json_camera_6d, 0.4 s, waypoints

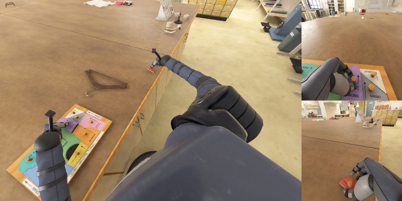R 10 -302 870, -60 28 75, 31 -78 54, 23, tips 15 20 124, 15 73 126, 7 43 74, -10 40 66, -22 39 60. L -486 132 574, 1 -3 100, 100 2 -1, 2, tips 17 -35 125, 16 -60 125, 6 -44 67, -10 -42 59, -22 -41 53. Base. Camera 594, 0 -57 -82
{"right": {"position": [0.010, -0.302, 0.870], "rotation": [-0.740, -0.555, -0.380, 0.311, -0.783, 0.539], "gripper": 0.023, "thumb": [0.015, 0.020, 0.124], "index": [0.015, 0.073, 0.126], "middle": [0.007, 0.043, 0.074], "ring": [-0.010, 0.040, 0.066], "little": [-0.022, 0.039, 0.060]}, "left": {"position": [-0.486, 0.132, 0.574], "rotation": [0.021, -0.999, -0.033, 1.000, 0.021, -0.011], "gripper": 0.002, "thumb": [0.017, -0.035, 0.125], "index": [0.016, -0.060, 0.125], "middle": [0.006, -0.044, 0.067], "ring": [-0.010, -0.042, 0.059], "little": [-0.022, -0.041, 0.053]}, "base": [0.000, 0.000, 0.000]}

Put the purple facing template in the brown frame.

{"right": {"position": [0.010, -0.302, 0.870], "rotation": [-0.740, -0.555, -0.380, 0.311, -0.783, 0.539], "gripper": 0.023, "thumb": [0.016, 0.020, 0.124], "index": [0.015, 0.072, 0.126], "middle": [0.007, 0.043, 0.074], "ring": [-0.010, 0.040, 0.065], "little": [-0.021, 0.039, 0.060]}, "left": {"position": [-0.484, 0.136, 0.581], "rotation": [0.068, -0.997, -0.044, 0.997, 0.066, 0.051], "gripper": 0.000, "thumb": [0.017, -0.041, 0.123], "index": [0.016, -0.053, 0.124], "middle": [0.006, -0.044, 0.067], "ring": [-0.011, -0.042, 0.059], "little": [-0.021, -0.041, 0.054]}, "base": [0.000, 0.000, 0.000]}
